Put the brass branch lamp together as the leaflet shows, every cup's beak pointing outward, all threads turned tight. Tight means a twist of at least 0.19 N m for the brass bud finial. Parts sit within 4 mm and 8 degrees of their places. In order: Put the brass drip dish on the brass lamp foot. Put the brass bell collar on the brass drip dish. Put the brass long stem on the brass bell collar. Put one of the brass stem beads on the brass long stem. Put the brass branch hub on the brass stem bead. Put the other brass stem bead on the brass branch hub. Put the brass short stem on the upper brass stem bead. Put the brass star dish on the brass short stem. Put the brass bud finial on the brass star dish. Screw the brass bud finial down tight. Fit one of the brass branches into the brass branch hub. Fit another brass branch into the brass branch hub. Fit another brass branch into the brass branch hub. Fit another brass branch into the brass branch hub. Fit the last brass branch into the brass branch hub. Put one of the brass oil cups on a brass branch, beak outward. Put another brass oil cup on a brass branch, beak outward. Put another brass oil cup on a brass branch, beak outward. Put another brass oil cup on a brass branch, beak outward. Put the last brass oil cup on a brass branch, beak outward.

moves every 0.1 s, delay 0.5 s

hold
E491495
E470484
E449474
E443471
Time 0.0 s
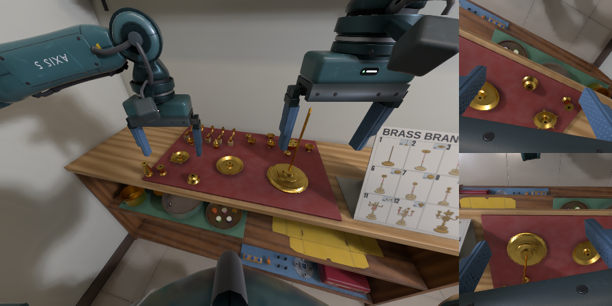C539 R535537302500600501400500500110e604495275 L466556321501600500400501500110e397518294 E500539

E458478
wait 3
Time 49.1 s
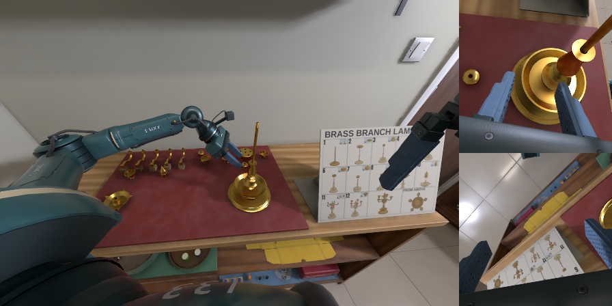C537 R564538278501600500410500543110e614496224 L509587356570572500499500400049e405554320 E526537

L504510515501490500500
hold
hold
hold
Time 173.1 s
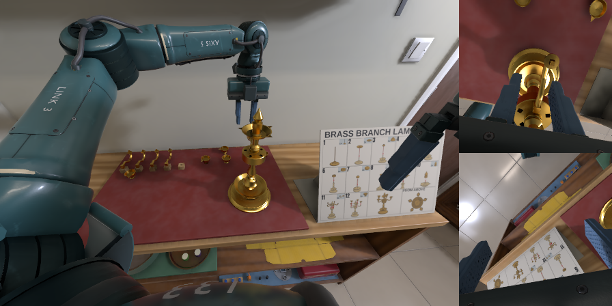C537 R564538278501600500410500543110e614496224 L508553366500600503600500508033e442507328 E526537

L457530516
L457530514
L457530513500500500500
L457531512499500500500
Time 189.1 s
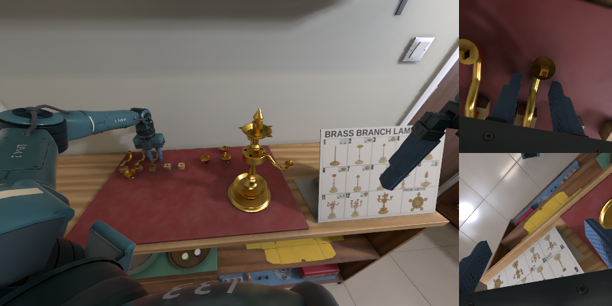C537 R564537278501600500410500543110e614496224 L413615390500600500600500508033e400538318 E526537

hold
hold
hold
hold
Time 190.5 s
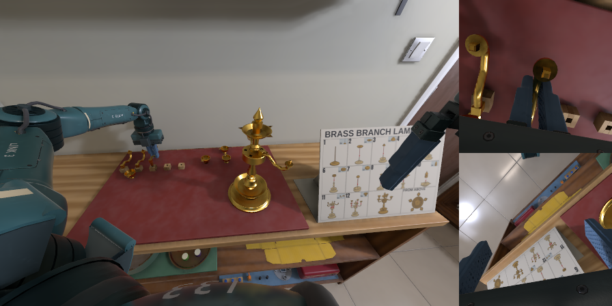C537 R564538278501600500410500543110e614496224 L413608390500600500599500511009e399535317 E526537

L544474486499484500500
L544475486500484499500
L545475486500485499500e510486505
L544476485499485500500e514484507
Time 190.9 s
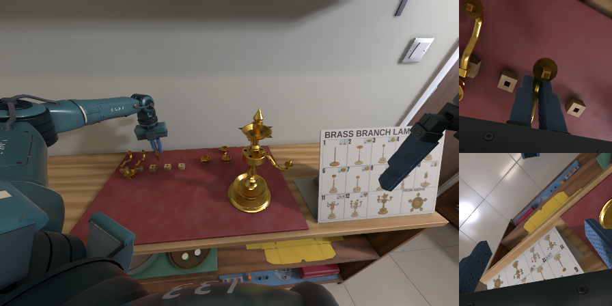C537 R564538278501600500410500543110e614496224 L422600387500600500595500531009e398533316 E526537

L545476485499484500500e516484508
L545476486500484500500
L544476486501483501500
L544476487501482501500
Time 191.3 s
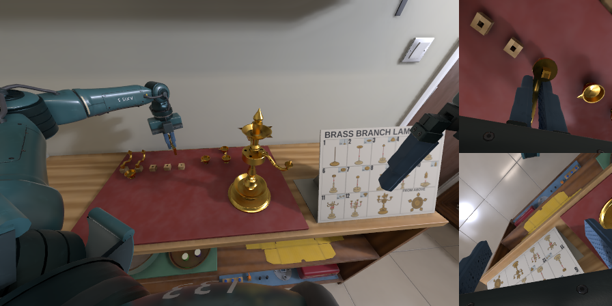C537 R564538278501600500410500543110e614496224 L444587380501600500583499556009e401527317 E526537

L544476487501482501500
L543476486500482500500
L543477486500481500500
L543477487501481501500e533479504
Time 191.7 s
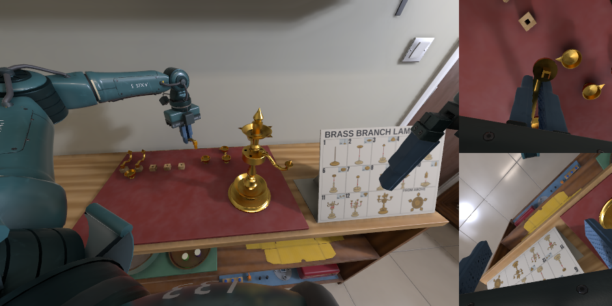C537 R564538278501600500410500543110e614496224 L462577374500600500569500572009e406522320 E526537

L541478487501483501500e534479503
L534481489500486501500
L525486492500490500500
L513493496
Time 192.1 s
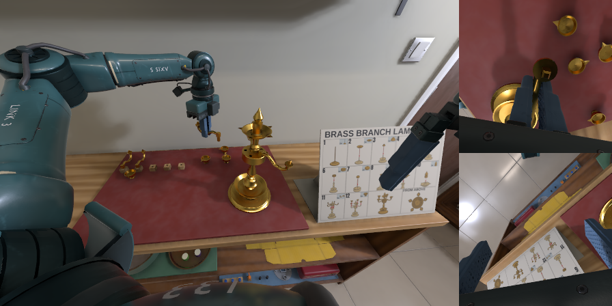C537 R564538278501600500410500543110e614496224 L484566367499600501543500590009e421513325 E526537

L503498499500499500500
hold
hold
L500500500
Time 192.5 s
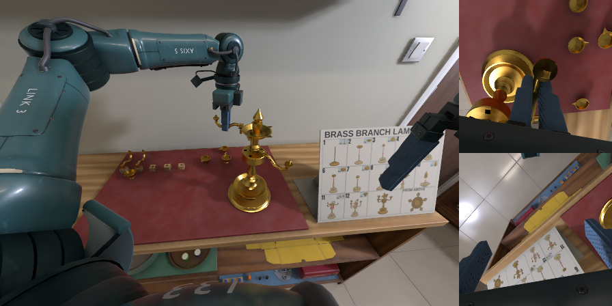C537 R564538278501600500410500543110e614496224 L498558363497600501525500597009e431507326 E526537

hold
hold
hold
hold
L499501489
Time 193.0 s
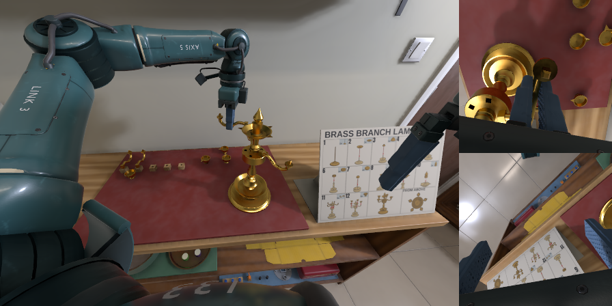C537 R564538278501600500410500543110e614496224 L500557362497600501522500597009e434505326 E526537

L499503478
L498505473
L498507473
L499510478
L500510485
L499508492
L499506497
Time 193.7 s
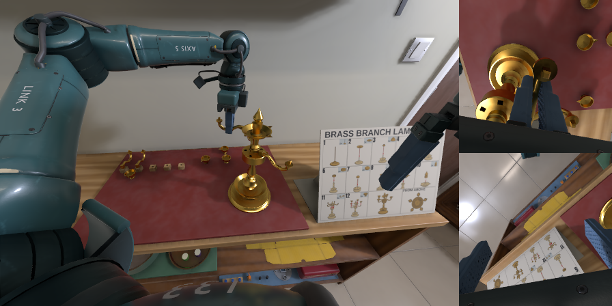C537 R564538278501600500410500543110e614496224 L499559354497600501522499597009e431505325 E526537

L500505500
L501504500
L500503500
L500503500
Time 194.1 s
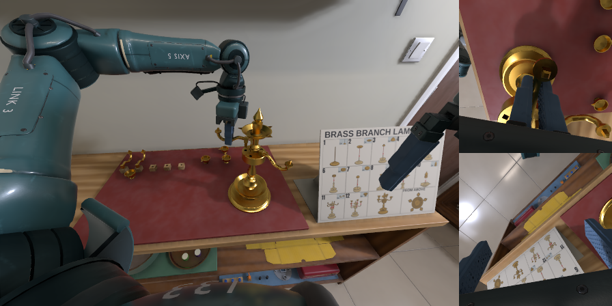C537 R564538278501600500410500543110e614496224 L499563347497600501522500597009e428506324 E526537

L500502500
hold
hold
hold
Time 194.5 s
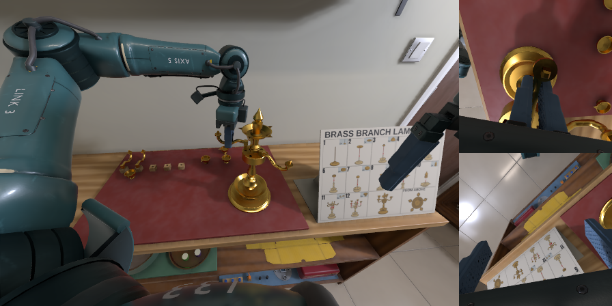C537 R564538278501600500410500543110e614496224 L499565347497600501522500597009e428506324 E526537

L499504500
L499507500
L500509500
L500508501500500500500
L499505500
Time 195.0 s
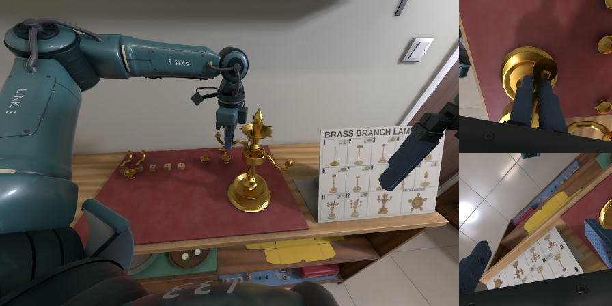C537 R564538278501600500410500543110e614496224 L499565347497600501522500597009e428507325 E526537

L499501500
hold
hold
L500500500500500500521
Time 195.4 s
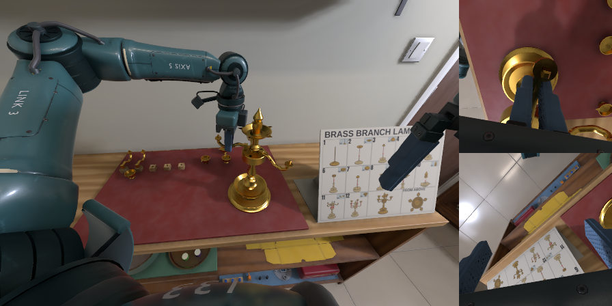C537 R564538278501600500410500543110e614496224 L499568347497600501522500597009e428508325 E526537

hold
hold
hold
L500500500
hold
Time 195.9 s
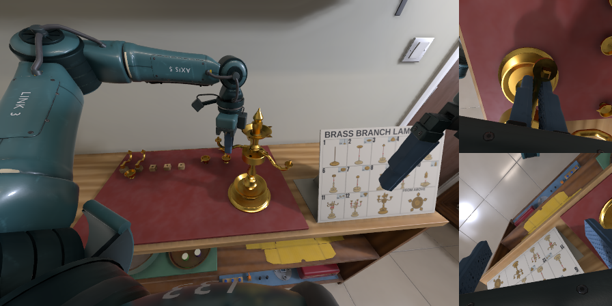C537 R564538278501600500410500543110e614496224 L499569347498600501522500597009e427508325 E526537

hold
hold
L500492500
L501483500
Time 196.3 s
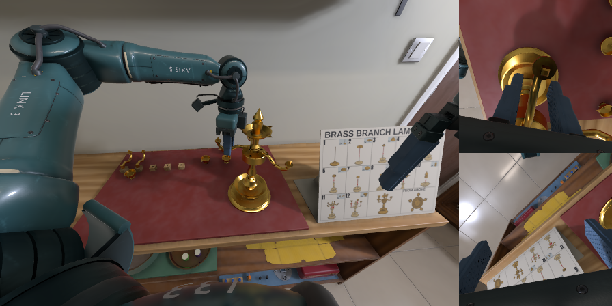C537 R564538278501600500410500543110e614496224 L499569347498600501522500597030e427508325 E526537

L501477500500502500500e502489495
L500474500500505500503
L494473501500510499500
L485476504499514499500
L475484509499516499500
L467494512499518498500
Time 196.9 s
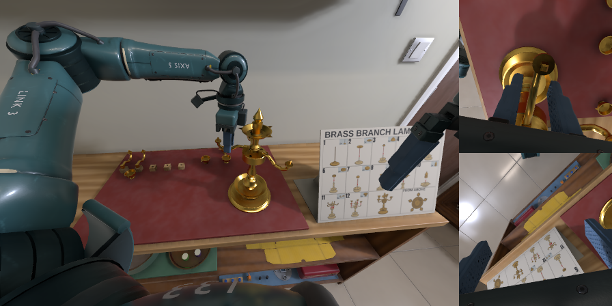C537 R564538278501600500410500543110e614496224 L499566347498600501522500597030e427507325 E526537

L460504515499518498500
L456511517499517498500
L455516517499516499500
L456519517499515500500
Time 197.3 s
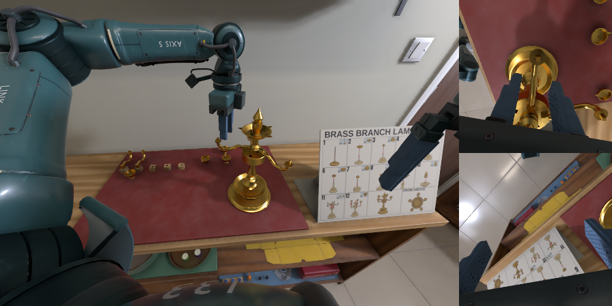C537 R564538278501600500410500543110e614496224 L494554348499600500539500592033e422505322 E526537

L457521518499515500500e476517489
L457523518500514500500
L457524518501513500500
L458525517500512500500
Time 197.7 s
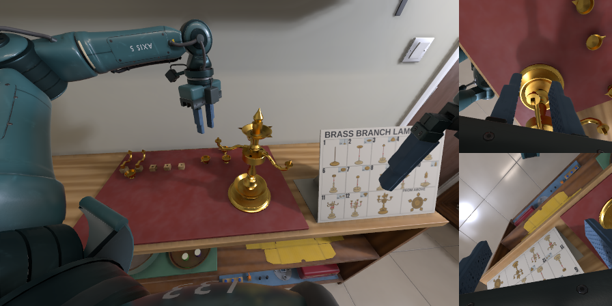C537 R564538278501600500410500543110e614496224 L479555354502600499559500581033e411511319 E526537

L459526518500512500500
L459527518501512501500
L459527518501512501500
L459526517501512500500
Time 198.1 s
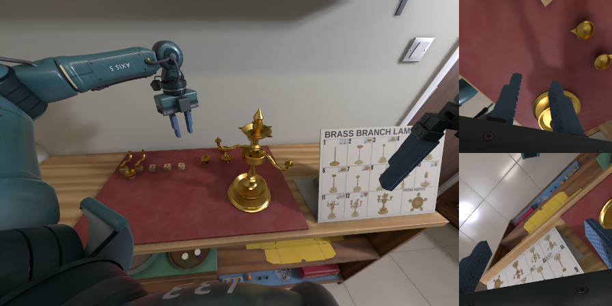C537 R564538278501600500410500543110e614496224 L457565363502600498577500563033e398522314 E526537

L459527517501511500500
L459527518501511501500
L459527518502512501500e499504500
L459527518502512500500
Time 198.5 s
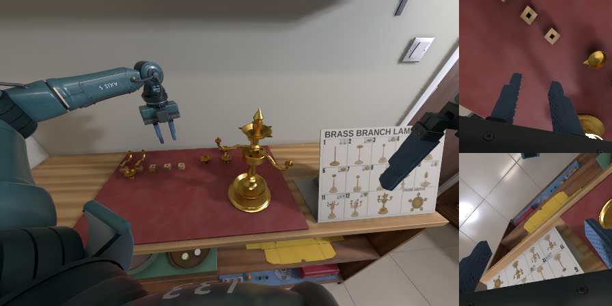C537 R564538278501600500410500543110e614496224 L440575370502600498586500550033e394528311 E526537

L459525518501512500500
L460524517501512501500
L467519514501511501500
L476513510501508500500
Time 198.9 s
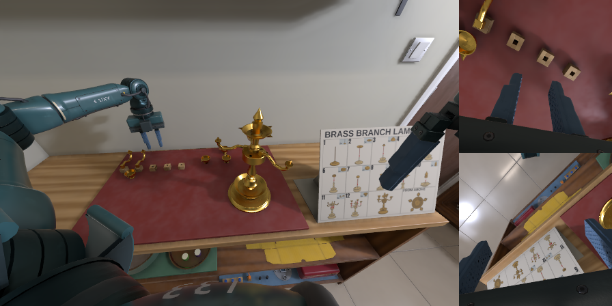C537 R564538278501600501410500543110e614496224 L420589379501600498595500532033e391533309 E526537

L488506505501504500500
L497502502
hold
hold
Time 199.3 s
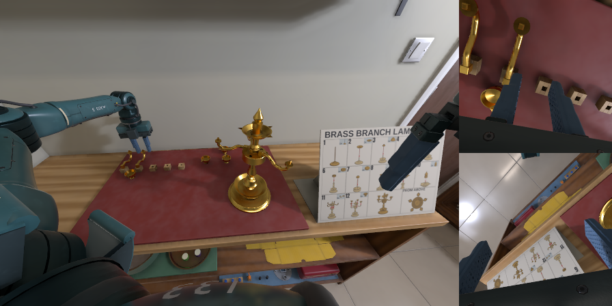C537 R564538278501600501410500543110e614496224 L404599386500600499599500517033e393535312 E526537

hold
hold
L499509500
L499519501500501500500
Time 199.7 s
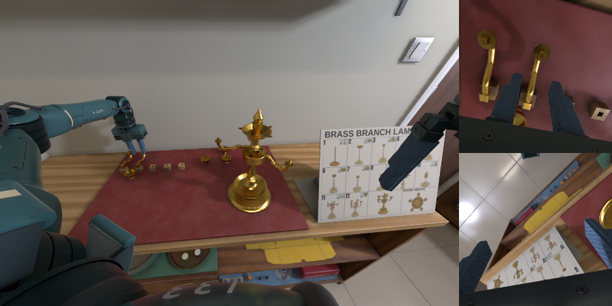C537 R564538278501600500410500543110e614496224 L397603388501600500600499509033e395536314 E526537

L500522501
L500520501
L500517500
L500513500
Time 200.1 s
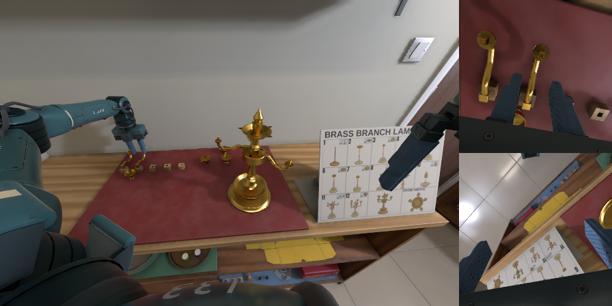C537 R564538278501600500410500543110e614496224 L397604389500600500600500509033e395536314 E526537

L500507500
hold
hold
L500500500500500500467
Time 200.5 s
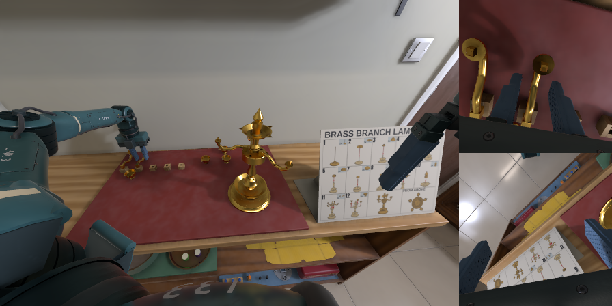C537 R564538278501600500410500543110e614496224 L397613389500600500600500508033e397538315 E526537

hold
hold
hold
hold
hold
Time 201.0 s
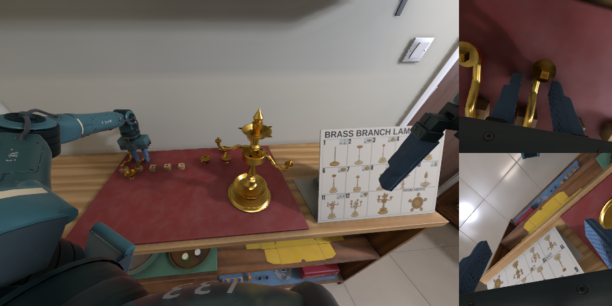C537 R564538278501600500410500543110e614496224 L397615389500600500600500508033e397540316 E526537

hold
hold
L500492500
L500484500
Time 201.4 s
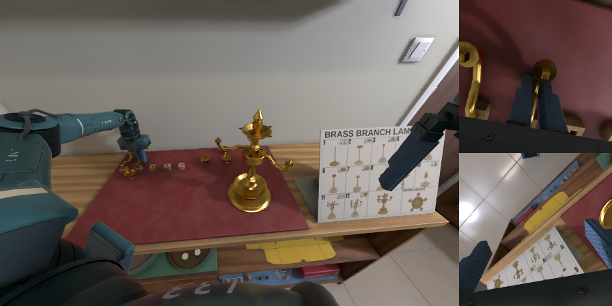C537 R564538278501600500410500543110e614496224 L397615389500600500600500508009e397540316 E526537

L500480499500502500500
L502481498500506500500
L505485496500517500500
L508490493500528500500
L512491489501534500500
L518489486503536499500
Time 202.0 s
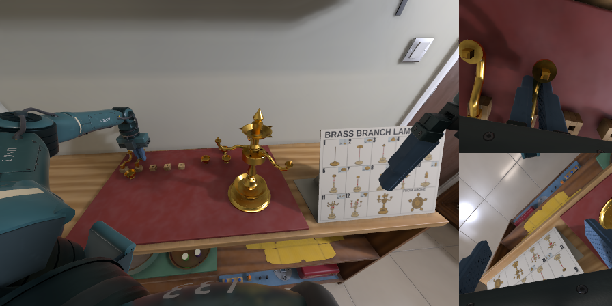C537 R564538278501600500410500543110e614496224 L397612389500600500600500508009e396539315 E526537

L522487482503536498500
L525486479502536497500
L528485476502536497500
L531483473501536497500
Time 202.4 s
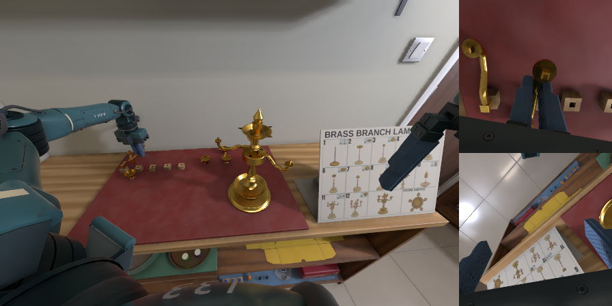C537 R564538278501600500410500543110e614496224 L400605386500600501597500477009e392537310 E526537

L534482470501536497500
L535482468500536498500
L535481467500536498500
L536480466499536498500
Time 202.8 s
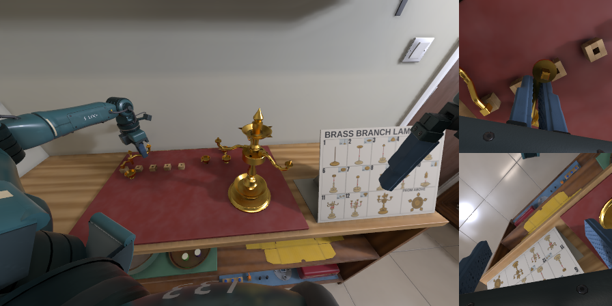C537 R564538278501600500410500543110e614496224 L410599378504600504570500429009e385539302 E526537

L536480466499535499500
L535480466499535500500
L535479467499535501500
L536479468499535501500
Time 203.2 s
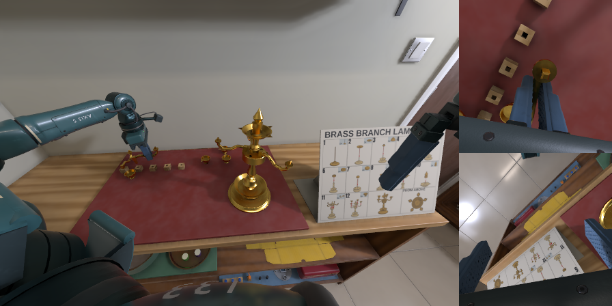C537 R564538278501600500410500543110e614496224 L422592367508600503528501404009e382540298 E526537

L536479469500536501500
L536479470500536501500e514482517
L536479472500536501500
L537479475501536501500
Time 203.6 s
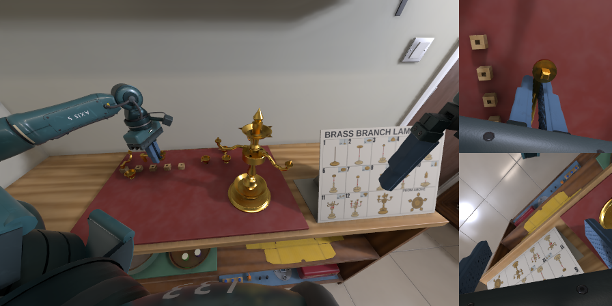C537 R564538278501600500410500543110e614496224 L440582350509600498468501405009e383539298 E526537

L537480478501536500500
L538480482501536500500
L538482488501536500500e533474522
L539483493501536500500
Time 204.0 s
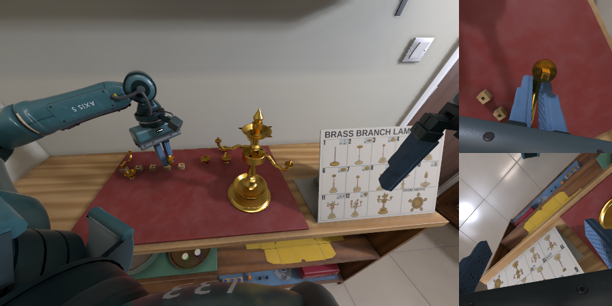C537 R564538278501600500410500543110e614496224 L454574338505600495427500431009e386535303 E526537

L539484501501536500500
L538486508501534499500
L532491512501528499500
L523494512501520500500
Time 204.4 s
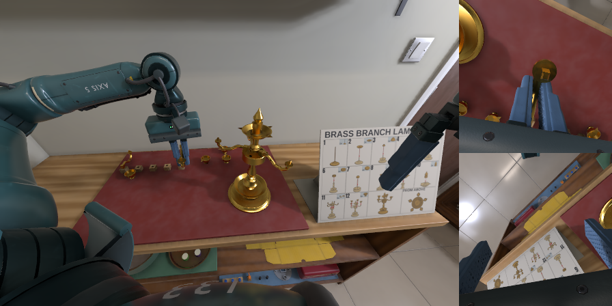C537 R564538278501600500410500543110e614496224 L470565328501600495402500481009e397525313 E526537

L511497508500510500500
L503499503
hold
hold
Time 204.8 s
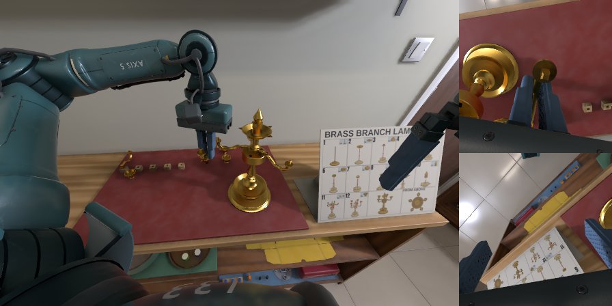C537 R564538278501600500410500543110e614496224 L489558328499600497408500540009e417515324 E526537

hold
hold
hold
hold
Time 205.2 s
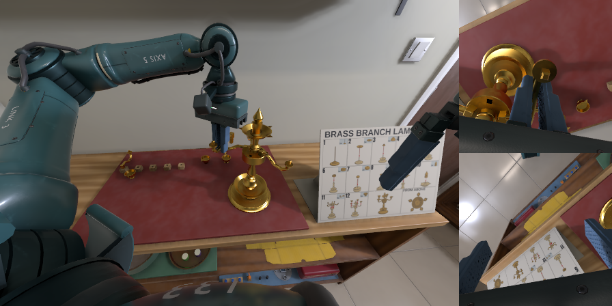C537 R564538278501600500410500543110e614496224 L494557331498600497414500552009e420515325 E526537

hold
L510502496e508494501
L520504492
L526505491
L526507491
L520510492
L514511494
L507509497
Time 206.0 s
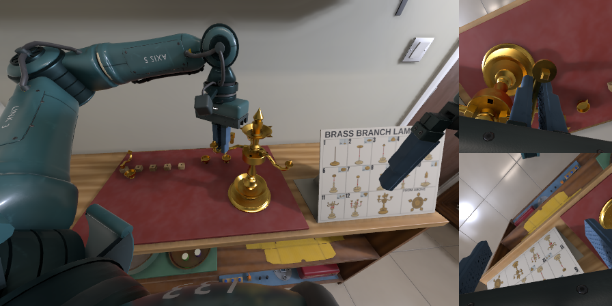C537 R564538278501600500410500543110e614496224 L495557330498600497414500551009e421514325 E526537

L502506499
L500504500
L500504500
L500504500
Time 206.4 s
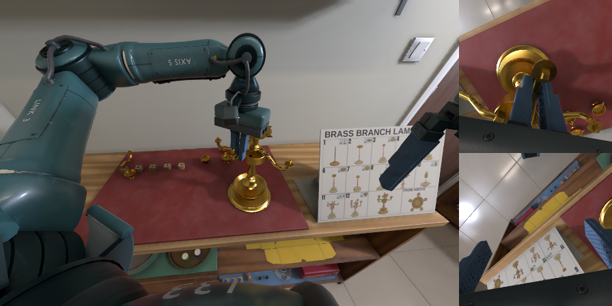C537 R564538278501600500410500543110e614496224 L506561326498600497414500551009e432513329 E526537

L500503500
hold
hold
L500500500
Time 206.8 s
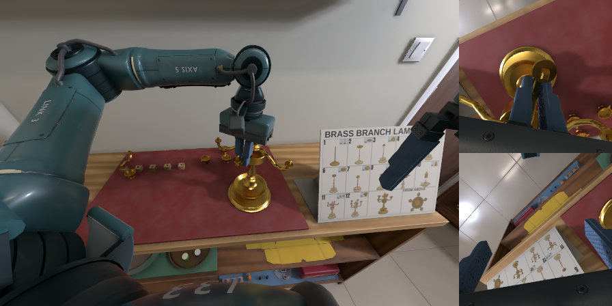C537 R564538278501600500410500543110e614496224 L508564326498600497414500551009e433514329 E526537

hold
hold
L499503500
L500507500
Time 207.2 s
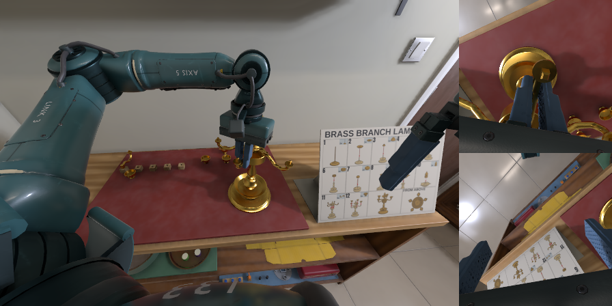C537 R564538278501600500410500543110e614496224 L508565326498600497414500551009e433514329 E526537

L500509500
L500508500
L500504500
L500501500
L500500500500501500500
hold
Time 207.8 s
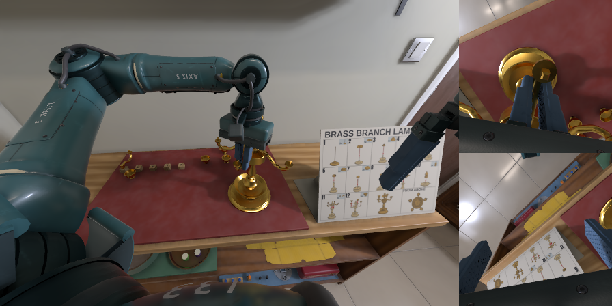C537 R564538278501600500410500543110e614496224 L508568326498600497414500551009e433515330 E526537

L500500500500500500500
L500501500500500500521
hold
L500500500
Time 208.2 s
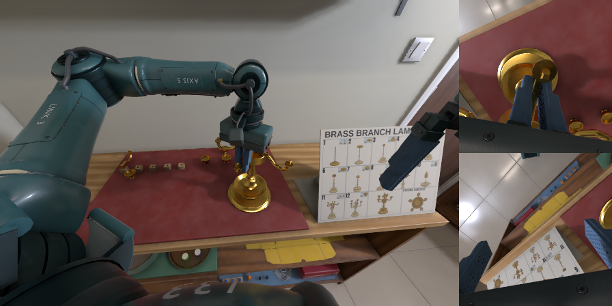C537 R564538278501600500410500543110e614496224 L508569326499600497414500551009e432516330 E526537

hold
hold
hold
L500492501e500494498
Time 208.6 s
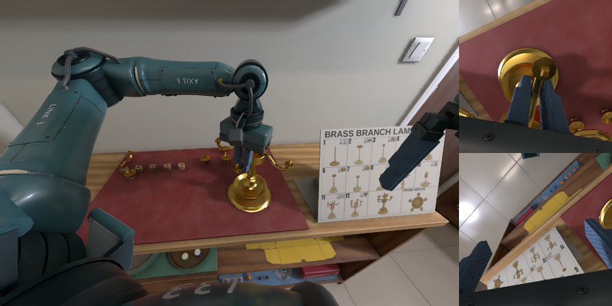C537 R564538278501600500410500543110e614496224 L508569326499600498415500552022e432516330 E526537

L500483501e500489496
L500477500500499500500
L499473499500497500503
L494466499500493500500
L487463499499487501500
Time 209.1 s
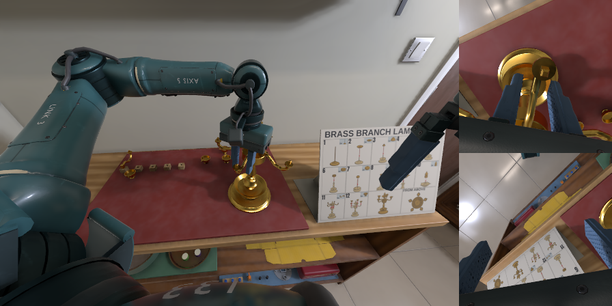C537 R564538278501600500410500543110e614496224 L508569326499600497415500552030e432515330 E526537

L479471501498480501500
L472483505498474501500e474496490
L464497509497469501500e466503489
L460508512497465500500e461511488
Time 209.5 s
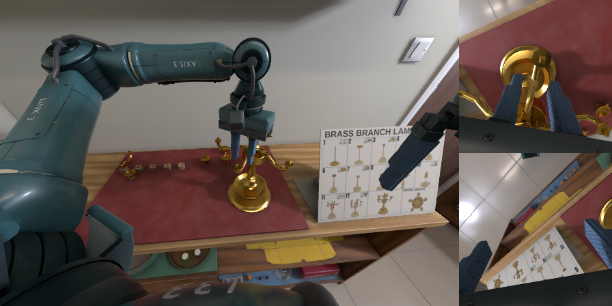C537 R564538278501600500410500543110e614496224 L507558326499600497413500549033e432510327 E526537

L459516514498464500500
L459520515498464500500
L459523516498464500500
L459525517498464499500
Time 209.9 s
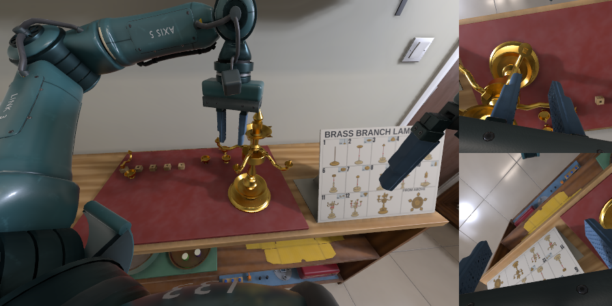C537 R564538278501600500410500543110e614496224 L497547327499600495402500518033e421509323 E526537

L460525518499465499500
L460525519500465500500
L460525520500466501500
L460525521500466501500
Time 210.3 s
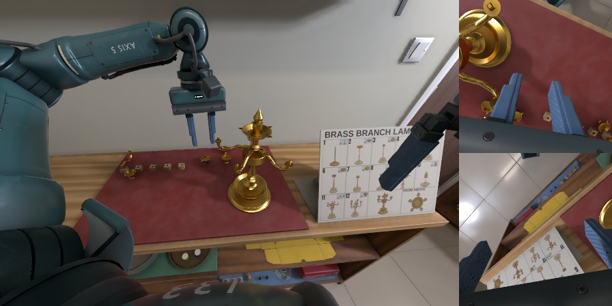C537 R564538278501600500410500543110e614496224 L480553333503600492405500469033e407515318 E526537

L459523522500466501500
L459522523501466502500
L459522524501465502500
L458521524500465502500
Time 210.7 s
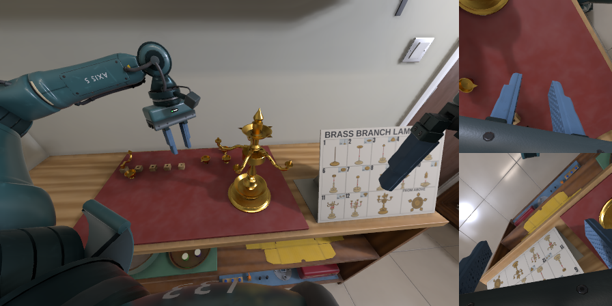C537 R564538278501600500410500543110e614496224 L462564341509599493435500424033e392527309 E526537

L457520524500466503500
L458520525500466503500
L458519525499465503500
L458519525499465503500
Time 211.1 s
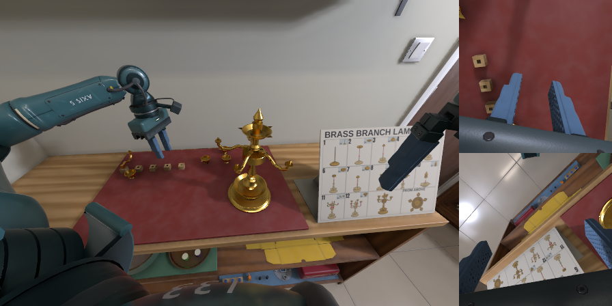C537 R564538278501600500410500543110e614496224 L441576352510600499489500401033e383538299 E526537

L458519526499465503500
L458518526499464502500
L458518526499464502500
Re500500499 L458518526499464502500e513491518
